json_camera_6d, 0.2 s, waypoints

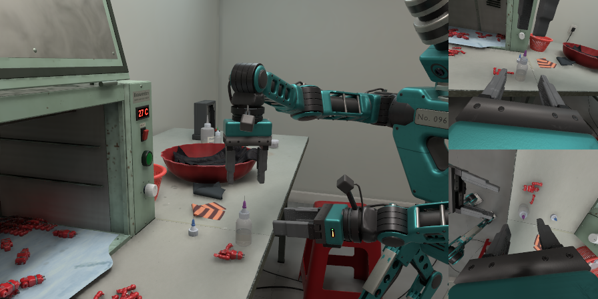R 46 59 820, -2 97 23, -99 1 -12, 56. L 127 150 800, -89 4 45, 44 -20 88, 66. Camera 1150, 1 -97 -23
{"right": {"position": [0.046, 0.059, 0.820], "rotation": [0.124, 0.230, -0.965, -0.992, 0.013, -0.124], "gripper": 0.056}, "left": {"position": [0.127, 0.150, 0.800], "rotation": [-0.125, -0.979, -0.160, 0.438, -0.199, 0.877], "gripper": 0.066}}

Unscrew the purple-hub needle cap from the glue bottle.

{"right": {"position": [0.045, 0.063, 0.820], "rotation": [0.124, 0.230, -0.965, -0.992, 0.013, -0.124], "gripper": 0.056}, "left": {"position": [0.122, 0.152, 0.804], "rotation": [-0.126, -0.979, -0.160, 0.436, -0.200, 0.877], "gripper": 0.066}}
